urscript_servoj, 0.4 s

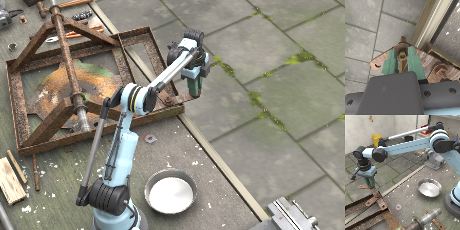R joints -35 48 108 0 90 95, 430 295 85, 0 -1 -100, -87 -50 0, 21. Camera -148 -683 1299, 29 58 -76, 86 -50 -6
servoj([-0.6032, 0.8343, 1.8911, -0.0044, 1.5748, 1.6528])
rq_move(198)

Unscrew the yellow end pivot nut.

servoj([-0.6014, 0.8296, 1.8949, -0.0003, 1.5697, 2.3151])
rq_move(199)
